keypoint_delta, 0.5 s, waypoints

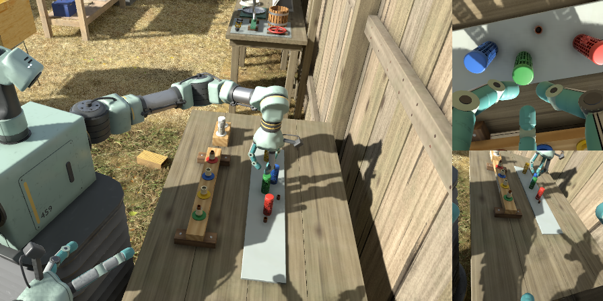R -201 597 425, 49 35 80, 82 12 -56, 142, tips 0 -82 147, 71 41 147, -71 41 147. L 156 761 950, -1 100 0, 23 0 -97, 22, tips 0 19 147, 16 -9 147, -16 -10 147. Base. Camera 877, 2 59 80, 100 -4 0

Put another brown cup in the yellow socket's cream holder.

R500500499501500501501500501 L550565467515499500490500500t500500500i499500500m501501500 B500500500
